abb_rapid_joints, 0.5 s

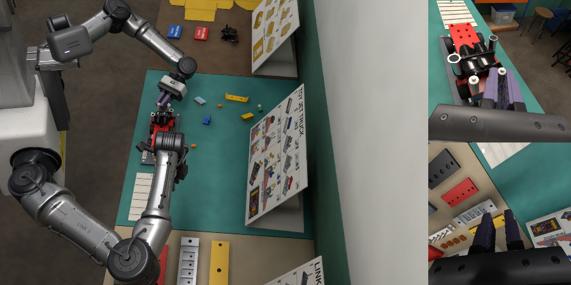R joints 101 53 -86 127 103 -96 -72, 400 -210 1028, 0 0 -100, 54 84 0, 18. L joints 84 56 -109 94 155 -84 67, 411 239 883, -64 -69 -34, -74 68 0, 10. Torso joints 251. Base. Camera 334 -1005 2194, 14 62 -78, 99 -16 5
T_ROB_R: MoveAbsJ [100.8,52.8,-85.7,126.8,103.0,-96.3,-72.4], vmax, fine, tool0;
T_ROB_R: g_MoveTo 17.8;
T_ROB_L: MoveAbsJ [84.3,55.7,-109.3,94.2,155.4,-84.1,67.1], vmax, fine, tool0;
T_ROB_L: g_MoveTo 9.6;
Set_torso [250.8];
Set_base [0.0,0.0,0.0];

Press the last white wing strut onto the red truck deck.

T_ROB_L: MoveAbsJ [87.4,57.3,-107.7,96.9,156.0,-85.1,71.0], vmax, fine, tool0;
T_ROB_L: g_MoveTo 24.6;
